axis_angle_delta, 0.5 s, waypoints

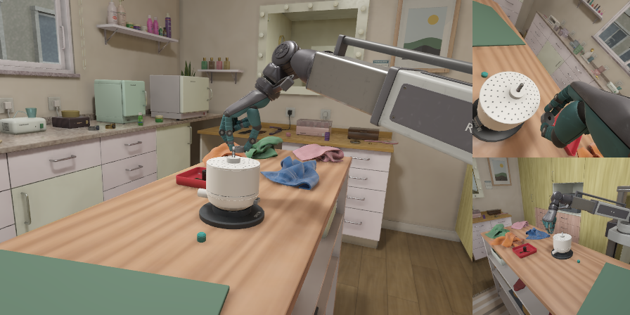R 664 -269 146, 1 -1 -100, 92 38 0, 21, tips 16 29 122, 24 64 123, 7 66 123, -8 28 66, -17 31 57. Base. Camera 368 434 284, 39 -90 -22, -92 -40 3

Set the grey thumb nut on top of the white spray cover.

position: -2.1 7.8 5.0; rotation: 0.02 0.00 1.00 11.2; gripper: 0.6; thumb: 0.1 1.1 -0.3; index: -0.1 -0.5 -0.1; middle: 0.0 -0.6 -0.2; ring: 0.0 0.0 -0.2; little: 0.0 0.0 0.0
base: 0.0 0.0 0.0
